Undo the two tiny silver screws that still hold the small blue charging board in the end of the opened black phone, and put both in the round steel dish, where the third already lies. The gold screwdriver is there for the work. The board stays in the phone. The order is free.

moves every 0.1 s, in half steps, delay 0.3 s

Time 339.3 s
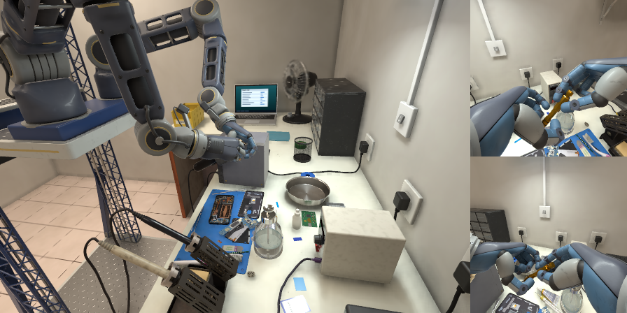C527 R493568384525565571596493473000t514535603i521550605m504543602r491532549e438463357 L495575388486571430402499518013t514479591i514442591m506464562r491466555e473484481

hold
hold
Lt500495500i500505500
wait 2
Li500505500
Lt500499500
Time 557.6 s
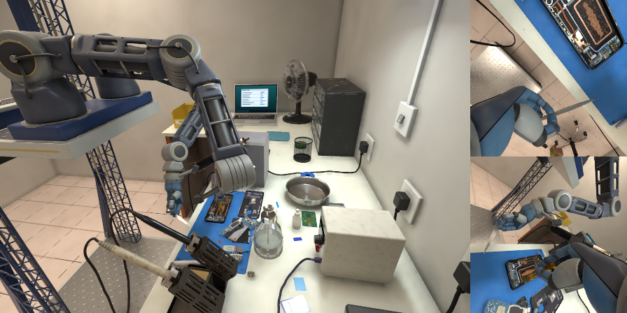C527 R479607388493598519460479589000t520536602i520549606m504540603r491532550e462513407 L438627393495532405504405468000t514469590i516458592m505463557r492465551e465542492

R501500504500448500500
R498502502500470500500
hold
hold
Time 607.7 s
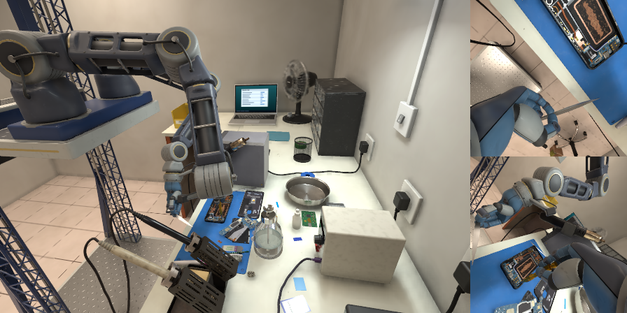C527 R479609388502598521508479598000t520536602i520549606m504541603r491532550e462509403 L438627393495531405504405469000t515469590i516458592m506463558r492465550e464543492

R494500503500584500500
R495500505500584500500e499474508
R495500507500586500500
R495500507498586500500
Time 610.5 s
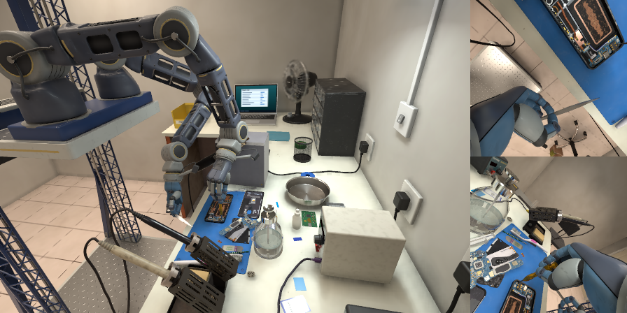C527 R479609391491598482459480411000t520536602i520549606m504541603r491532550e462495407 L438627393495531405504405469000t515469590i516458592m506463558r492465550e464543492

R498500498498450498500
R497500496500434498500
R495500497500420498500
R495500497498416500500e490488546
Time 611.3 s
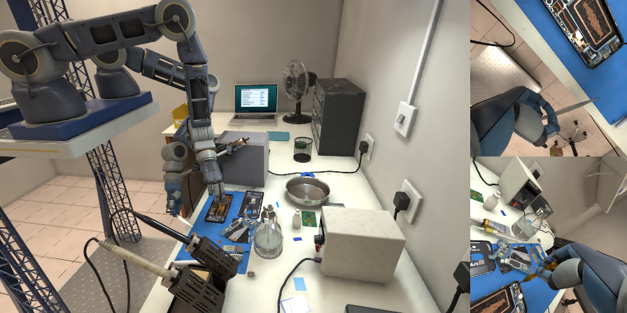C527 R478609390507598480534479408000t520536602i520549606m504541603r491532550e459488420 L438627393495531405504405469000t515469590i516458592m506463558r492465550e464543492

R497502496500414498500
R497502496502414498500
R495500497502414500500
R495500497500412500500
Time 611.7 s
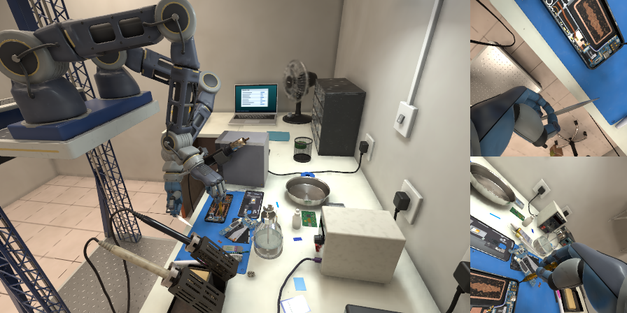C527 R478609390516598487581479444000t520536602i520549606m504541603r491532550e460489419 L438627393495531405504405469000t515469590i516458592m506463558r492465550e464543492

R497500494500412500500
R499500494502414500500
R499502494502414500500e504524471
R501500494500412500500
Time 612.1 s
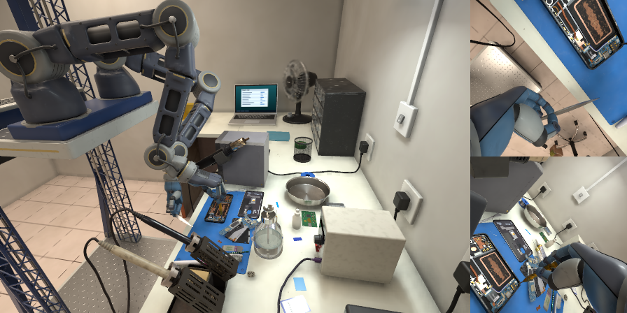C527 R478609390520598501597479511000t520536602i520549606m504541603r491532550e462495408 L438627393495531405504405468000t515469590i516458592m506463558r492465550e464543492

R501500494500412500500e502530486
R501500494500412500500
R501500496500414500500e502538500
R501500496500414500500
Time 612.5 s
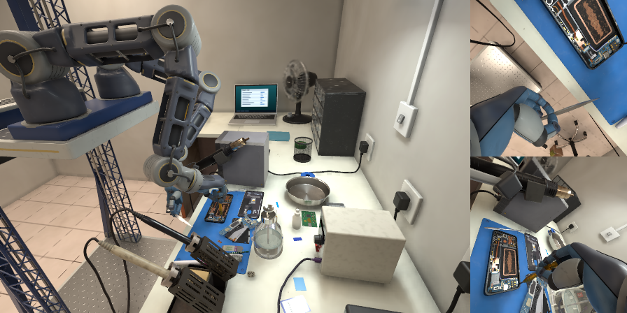C527 R478609389517598512577479560000t520536602i520549606m504541603r491532550e462498404 L438627393495531405504405468000t515469590i516458592m506463558r492465550e464543492

R502500498500412500500
R502500498500412500500e498544512
R502500498500414500500
R502500500500414500500
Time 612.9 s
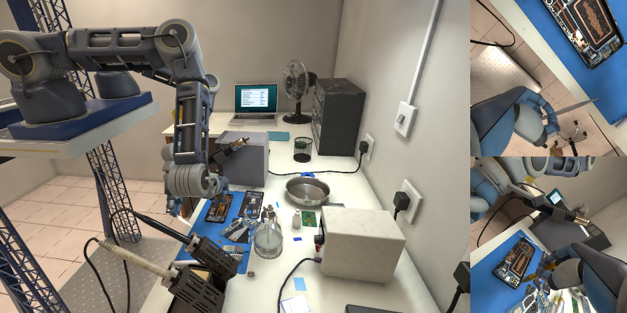C527 R478609389506598520527479594000t520536602i520549606m504541603r491532550e463505403 L438627393495531405504405468000t515469590i516458592m506463558r492465550e464543492

R502500500498412500500
R502500502498412500500
R502500502500414500500
R502500502500414500500
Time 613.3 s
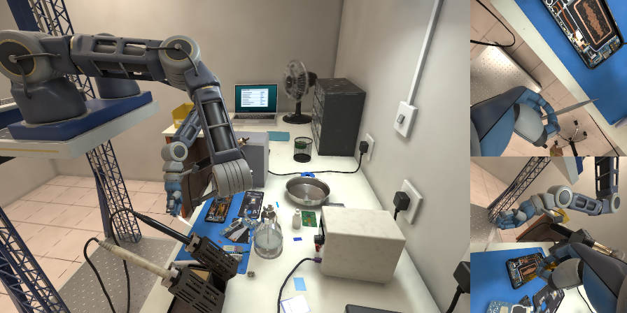C527 R479609388492598519459479589000t520536602i520549606m504541603r491532550e462515407 L438627393495531405504405468000t515469590i516458592m506463558r492465550e464543492

R501500504498414500500
R501500504498412500500e486528559
R501500504498414500500
R499500504500422500500
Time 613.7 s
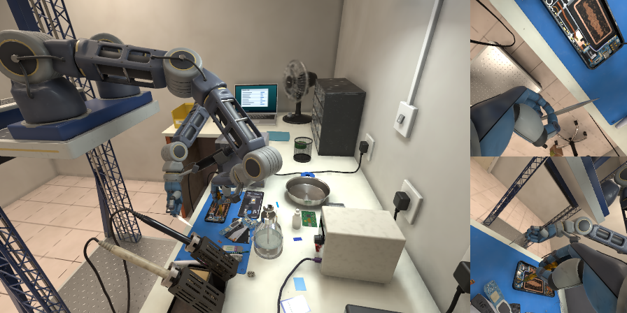C527 R480609389483598512418479554000t520536602i520549606m504541603r491532550e461520411 L438627393495531405504405468000t515469590i516458592m506463558r492465550e464543492

R499500504500432500500
R499500504498446500500
R498498502498460500500
R498498500500466500500
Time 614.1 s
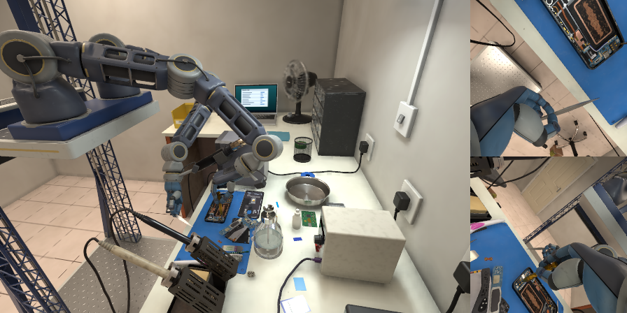C527 R480609390480598501402480499000t520536602i520549606m504541603r491532550e458524425 L438627393495531405504405468000t515469590i516458592m506463558r492465550e464543492

R498496500500466500500
R498494502498468500500
R498494500498472500500
R498492500498478500500
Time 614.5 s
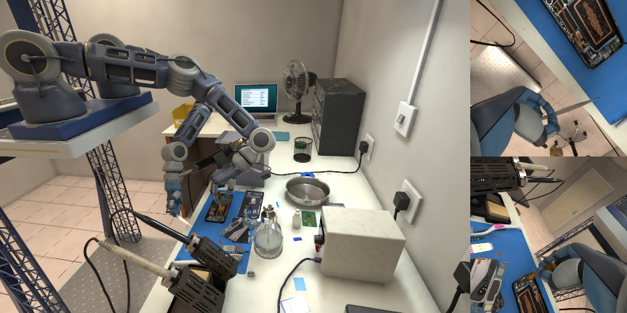C527 R480609390481598495407480468000t520536602i520549606m504541603r491532550e454524437 L438627393495531405504405469000t515469590i516458592m506463558r492465550e464543492

R498492500500484500500e489504522
R500494500500488500500
R498496500500490500500
R498496500
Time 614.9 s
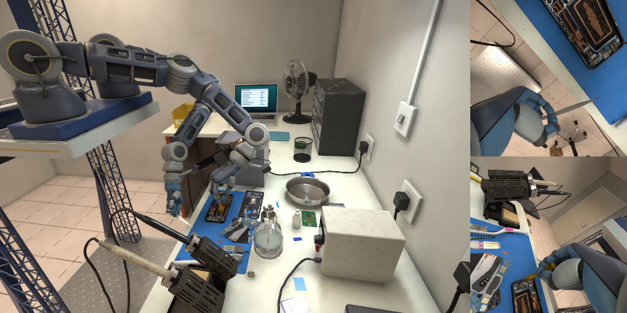C527 R480608390482598491413480454000t520536602i520549606m504541603r491532550e451523442 L438627393495531405504405469000t515469590i516458592m506463558r492465550e464543492

R498498500500498500500
hold
hold
hold
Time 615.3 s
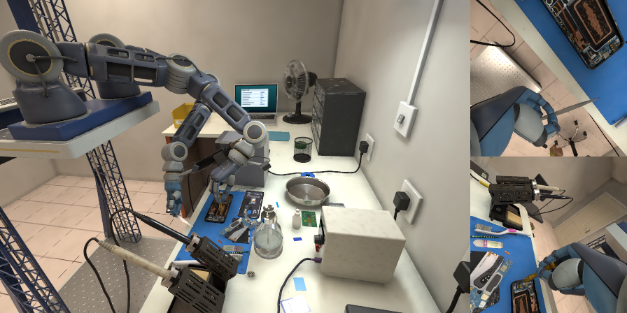C527 R480608390482598490416480449000t520536602i520549606m504541603r491532550e450524445 L438627393495531405504405469000t515469590i516458592m506463558r492465550e464543492

hold
hold
R498498498
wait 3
R499492496500544500500
R501488494498588500500
R501488490500606500500
R499492492502608500500
R497492490502608500500
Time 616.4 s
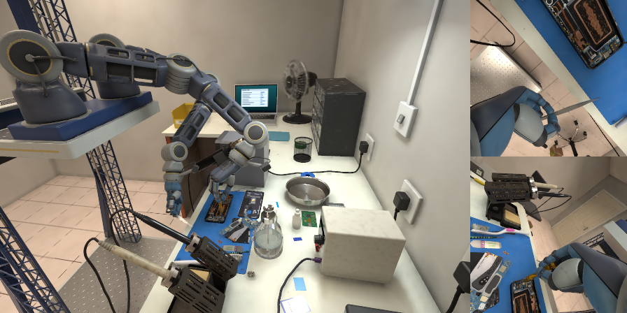C527 R480607390481598492411480460000t520536602i520549606m504541603r491532550e452523441 L438627393495531405504405469000t515469590i516458592m506463558r492465550e465543492

R495492493500608502500
R493492495500608502500
R491494495502606500500e510464454
R491494495502606498500e507462467
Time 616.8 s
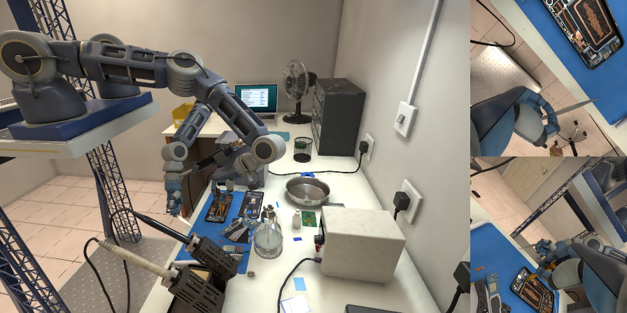C527 R480606389482598509413479545000t520536602i520549606m504541603r491532550e461519414 L438627393496531405504405469000t515469590i516458592m506463558r492465550e464543492

R492496497500606498500
R492496499500606500500
R492496501500606500500
R490494503500604500500e499450494
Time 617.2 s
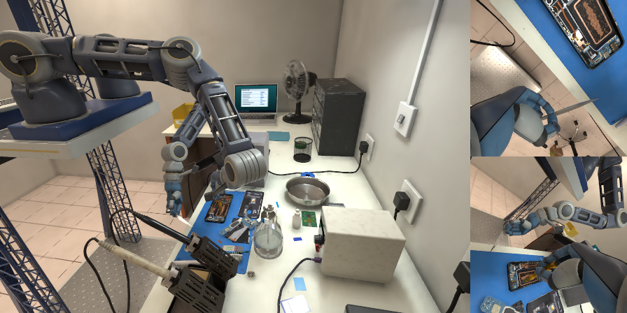C527 R479605388494598520473479594000t520536602i520549606m504541603r491532550e462510407 L438627393495531405504405469000t515469590i516458592m506463558r492465550e464543492

R490494503500594500500e498462502
R494496501500558500500
hold
L498500500
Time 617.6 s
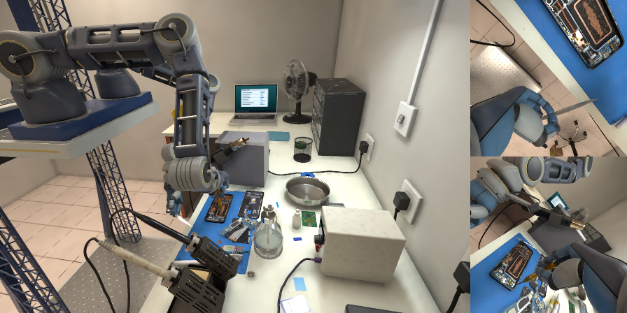C527 R478604388509598519540479589000t520536602i520549606m504541603r491532550e463501404 L438627393495531405504405469000t515469590i516458592m506463558r492465550e465543492

R498498500
R498498500500500500500
R498498500500506500500
R498496500500512498500
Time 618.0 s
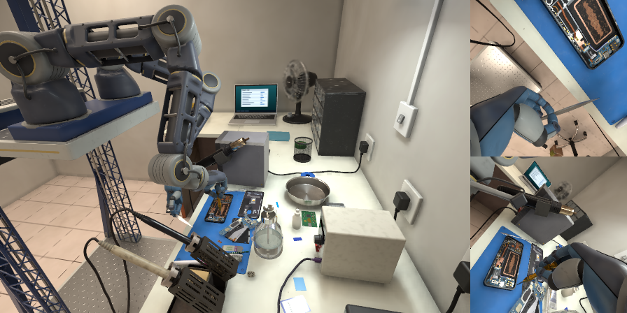C527 R478604388513598516561479576000t520536602i520549606m504541603r491532550e462498405 L438627393495531405504405468000t515469590i516458592m506463558r492465550e465543492

R500496498500514498500
R500496498500516500500
R500496498500520500500
R500494498500524500500
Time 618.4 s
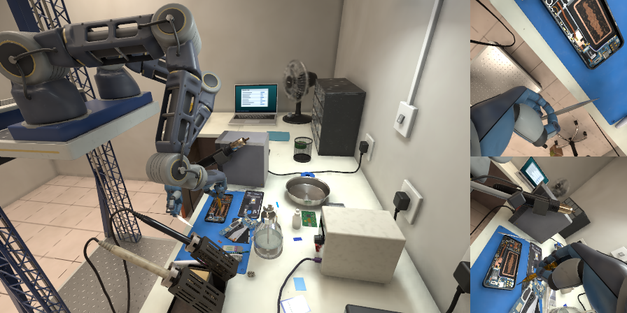C527 R478604388515598516565479573000t520536602i520549606m504541603r491532550e462497405 L438627393495531405504405468000t515469590i516458592m506463558r492465550e465543492

R498494498500526500500
R500492498500528500500
R499492496500530500500e499486506
R499492496500530500500e499488508
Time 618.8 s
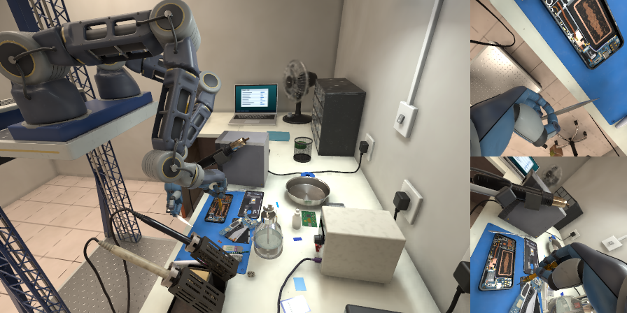C527 R478603387517598513578479559000t520536602i520549606m504541603r491532550e462494404 L438627393495531405504405468000t515469590i516458592m506463558r492465550e465543492

R500492498500532500500e498488512
R500490498500534500500
R501488496500536500500
R501486494500538498500
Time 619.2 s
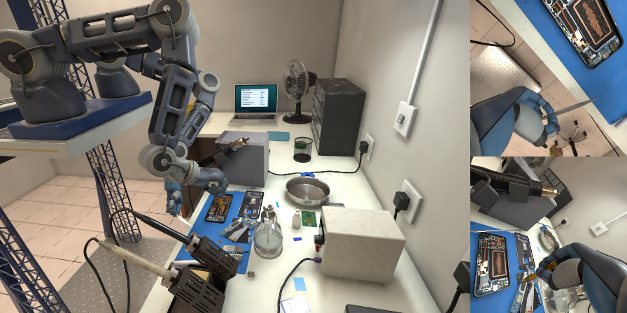C527 R479602386519598509588479542000t520536602i520549606m504541603r491532550e462492405 L438626393495531405504405469000t515469590i516458592m506463558r492465550e464542492

R501488494500540500500
R501486494500540500500
R501482492500542500500
R501482490500542500500
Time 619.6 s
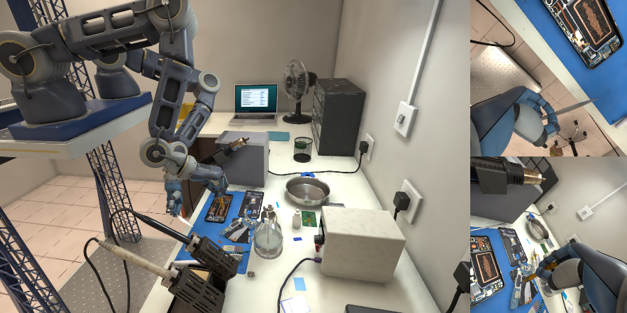C527 R479600385521598504596479516000t520536602i520549606m504541603r491532550e461488407 L438627393495531405504405468000t515469590i516458592m506463558r492465550e465543492

R501478490500544500500e490472528
R502476488500544500500 L498496500
R499474482500544502500 L500488500502502498500
R494474475503544508500 L504476501504504497500
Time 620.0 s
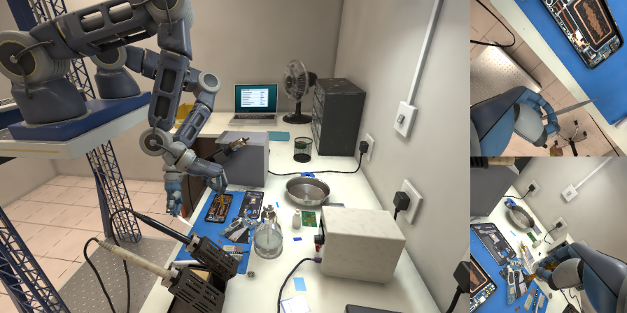C527 R480596383521598497597479485000t520536602i520549606m504541603r491532550e459482410 L438627393495531405504405468000t515469590i516458592m506463558r492465550e465543492

R488474469508540515500 L511466505507510493500
R482476462513536520500 L517462508514518488500e537422462
R475478455516532526500 L522462509520524485500
R471482452520528529500 L526466510522528483500
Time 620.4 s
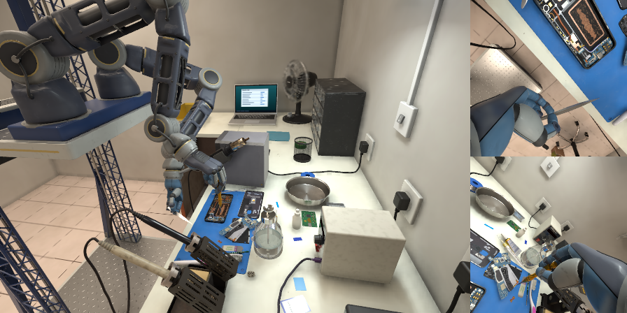C527 R479591377513599494586486451000t520536602i520549606m504541603r491532550e456471413 L440622394493534406500406466000t515469590i516458592m506463558r492465550e468536489

R467488456523524531500 L530470510523532480500
R468496462523522531500 L532472510527536480500
R467502470525522531500 L534476511531538477500
R468508476525522531500 L536476511531540475500
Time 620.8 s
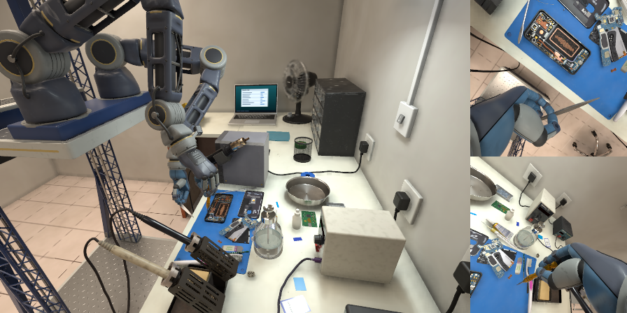C527 R472587368492599508573511433000t520536602i520549606m504541603r491532550e451460401 L445616396480550416480414453000t515469590i516458592m506463558r492465550e476514475

R472514486523520531500 L536476511533542475500
R473522494523520531500 L536478511534542473500
R471526498522520529500 L538480509534544473500e445430383
R472526502522520527500 L540482508534544473500
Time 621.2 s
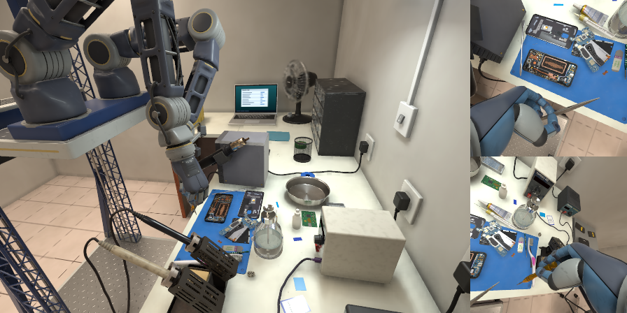C527 R466589364475593525558536427000t520536602i520549606m504541603r491532550e449457389 L452612399469569435455429446000t515469590i516458592m506463558r492465550e475495455

R475530506522520527500 L540482508534544473500
R475532508520520527500 L537484507534544473500i500504497m500500499
R475532512520518525500 L535488507534544473500t501496499r500500499
R476532516520518523500 L535490507534542473500m500500498
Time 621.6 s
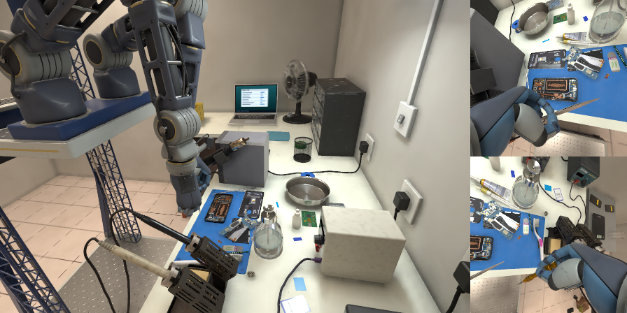C527 R460594364461580545537558428000t520536602i520549606m504541603r491532550e449462378 L460609402469589466425455451000t515469590i516458592m506463558r492465550e464479430

R476534516517518522500 L533492503532540473500i501504497
R476536516517516522500 L531496502531540475500m500500498r500500499
R476536518515514520500 L529500502529536478500
R477536522515514518500 L526504500527534478500t501497499i501503498
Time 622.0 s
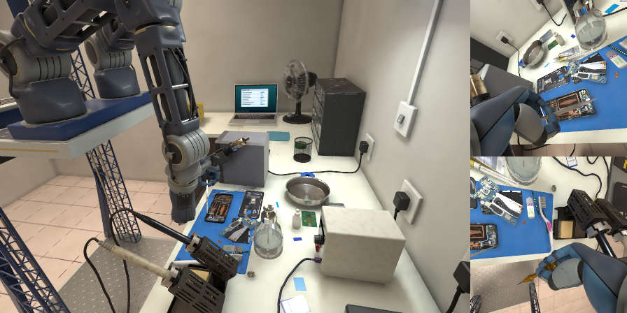C527 R454602368454562564512575435000t520536602i520549606m504541603r491532550e451475369 L470606404484599502405485474000t515469590i516458592m506463556r492465550e449476410

R475534522515514518500 L526506498523530480500m500500501
R477534522512512516500 L524510499520526483500r500500501e487536478
R481532523510510515500 L520516497516522486500m500500502e501538490
R483528521510508513500 L518520495514518488500e503536493
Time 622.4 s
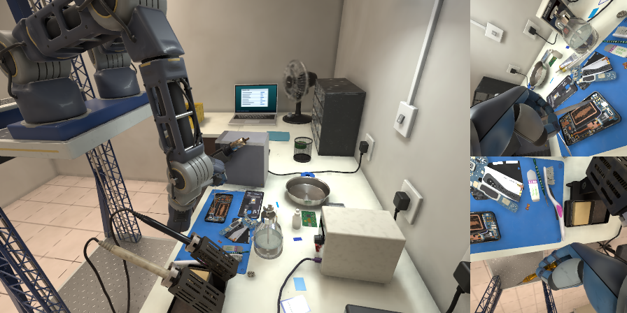C527 R450609371454549574495582443000t520536602i520549606m504541603r491532550e452484365 L476607405501598522400502496000t515469590i516458592m506463555r492465549e443480403

R484524518507508509500 L512516496509510493500e499528492
R486518516505506507500 L504510497
R491510509 L500502498500502498500
hold
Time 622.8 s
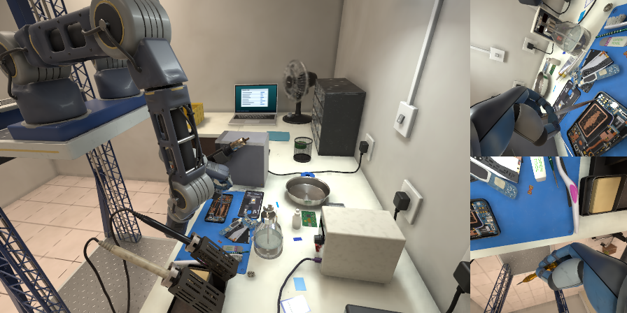C527 R446616377455537581481585451000t520536602i520549606m504541603r491532550e453497362 L481611404515593533401511512000t515469590i517458592m506463557r492465550e441489399

R498498502 L498498502
hold
hold
hold
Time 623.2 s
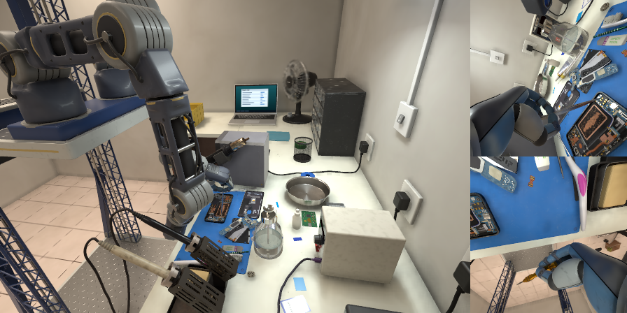C527 R445618378455535582479585452000t520536602i520549606m504541603r491532550e453499362 L482612404516593533402512513000t515469590i517458592m506463557r492465550e441490399

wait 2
Lr500500501
Lt500498499i500502499m500500501
hold
Lm500500502r500501501
hold
Lr500501502
hold
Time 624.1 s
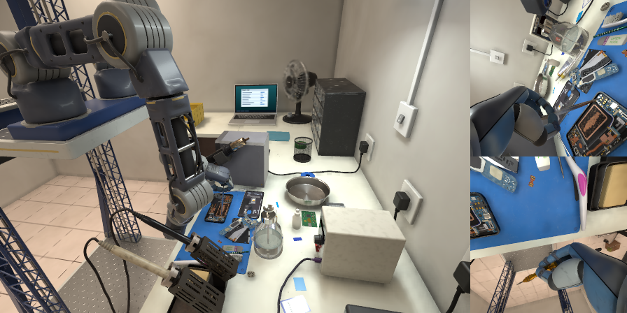C527 R445618378455536582479585452000t520536602i520549606m504541603r491532550e453499362 L482612404516593533402512513000t515469590i517458592m506463557r492465551e441490399

hold
Li500502499m499501501
hold
Lt500499500
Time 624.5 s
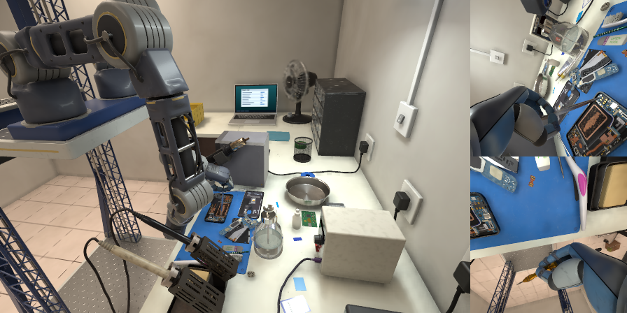C527 R445618378455536582479585452000t520536602i520549606m504541603r491532550e453499362 L482612404516593533402512513000t515469590i517458592m506463559r492466553e441490399

hold
L498498502
Lt500498499r500500501
hold
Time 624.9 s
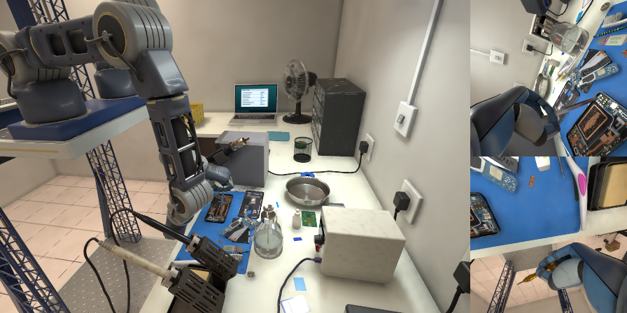C527 R445618378455536582479585452000t520536602i520549606m504541603r491532550e453499362 L482612404516593533402512513000t515470591i516458592m505464560r492466553e441490399

Lm500500501
hold
hold
hold
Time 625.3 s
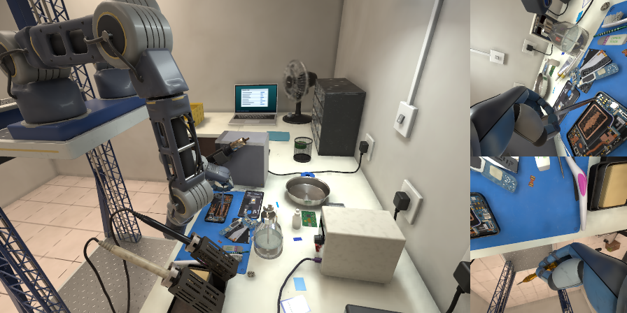C527 R445618378455536582479585452000t520536602i520549606m504541603r491532550e453499362 L482612404516593533402512513000t515470591i516458592m505464560r492466554e441490399

hold
L500498500
hold
hold
L500500502
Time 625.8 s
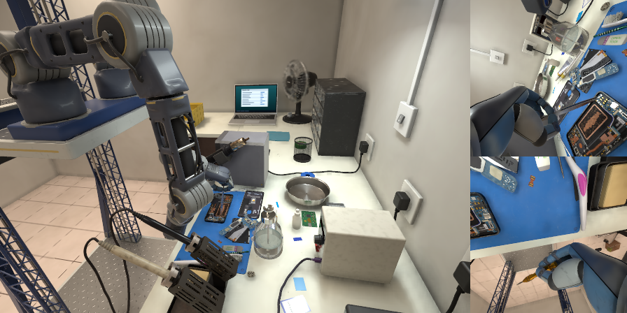C527 R445618378455536582479585452000t520536602i520549606m504541603r491532550e453499362 L482612404516593533402512513000t515470591i516458592m505464560r492466554e441490399

hold
hold
hold
hold
Lm500500499r500500499
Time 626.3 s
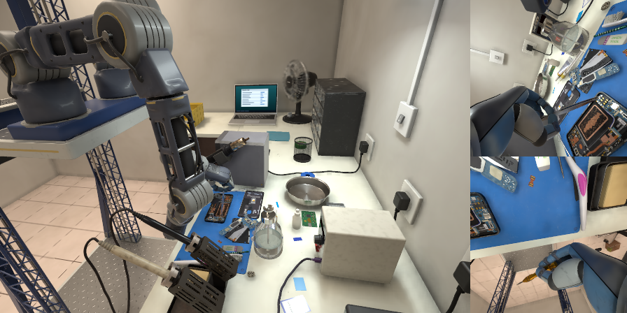C527 R445618378455536582479585452000t520536602i520549606m504541603r491532550e453499362 L482612404516593533402512513000t515470591i516458592m505464560r492466554e442490399

Lt500497499
hold
L500498502
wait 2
L498498500
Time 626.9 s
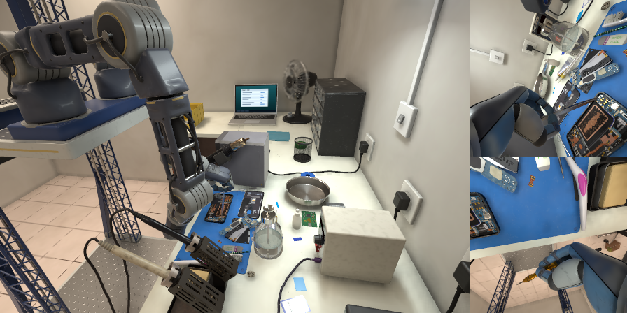C527 R445618378455536582479585452000t520536602i520549606m504541603r491532550e453499362 L482612404516593533402512513000t514469591i516458592m505464559r492466553e442490399

hold
Lt501498499
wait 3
Lm500500501
L500498502r500500501
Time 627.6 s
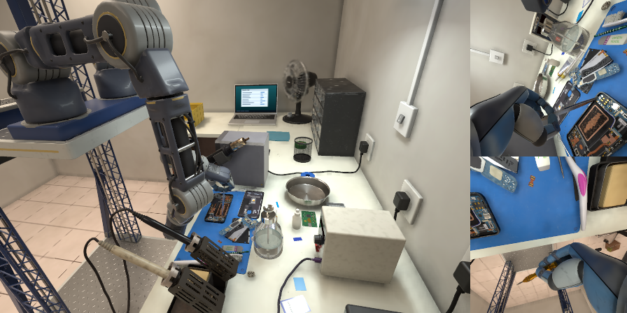C527 R445618378455536582479585452000t520536602i520549606m504541603r491532550e453499362 L482612404516593533402512513000t515469591i516458592m505464559r492466553e442490399

hold
hold
hold
L498498502t500497498i500503497m500499500r500500499
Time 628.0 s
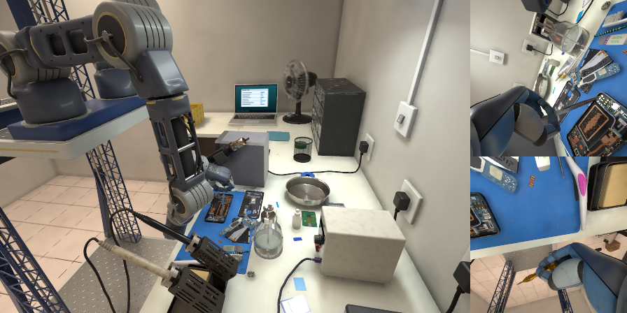C527 R445618378455536582479585452000t520536602i520549606m504541603r491532550e453499362 L482612404516593533402512513000t515469591i516458592m505464560r492466553e442490399

Lm500499499
L499498504m500500498r500499498
Li501503499m500500498
hold
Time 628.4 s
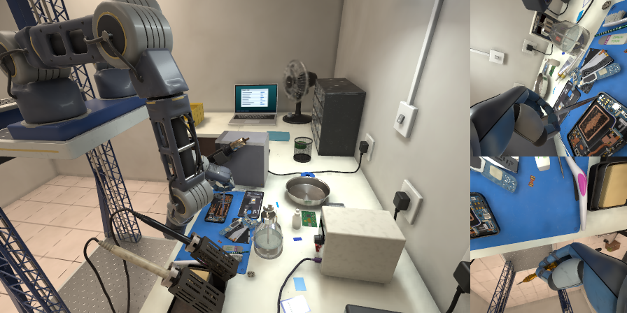C527 R445618378455536582479585452000t520536602i520549606m504541603r491532550e453499362 L483612404516593533402512513000t515469590i516458591m505463560r492466553e442490399

hold
hold
hold
Lr500500499
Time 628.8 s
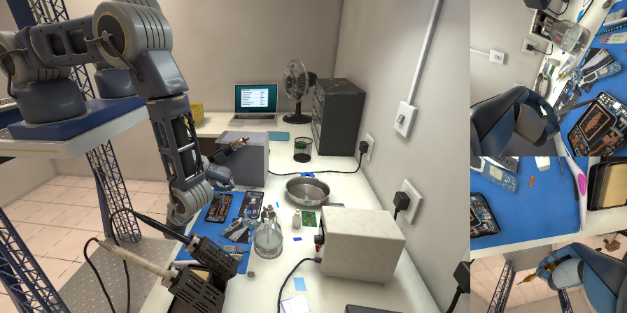C527 R445618378455536582479585452000t520536602i520549606m504541603r491532550e453499362 L483612405516593533402512513000t515469590i517458592m505463558r492465552e442490399

Lt501498500
Li500502499r500501500
Lm500500501r500501501
hold
Lt500498499m500500502r500500501
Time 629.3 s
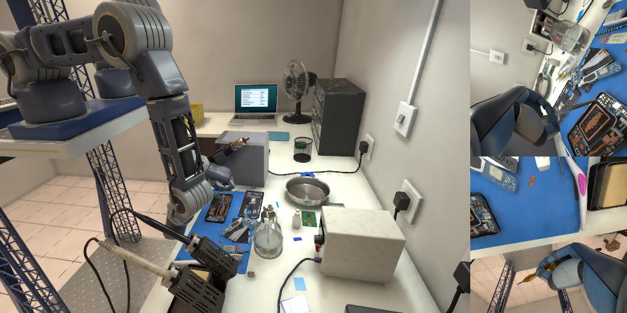C527 R445618378455536582479585452000t520536602i520549606m504541603r491532550e453499362 L483612405516593533402512513000t515469590i517458592m505463558r492465551e442490399

Lr500500501
Li500502499
Lr500500501
hold
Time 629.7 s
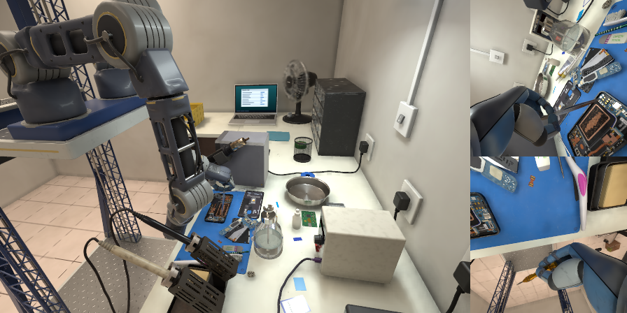C527 R445618378455536582479585452000t520536602i520549606m504541603r491532550e453499362 L483612405516593533402512513000t515469591i517458592m505463559r492466552e442490399

hold
Lt500496498i500504497
Lt501496498m500500498r500500499
Li501504497r500500498
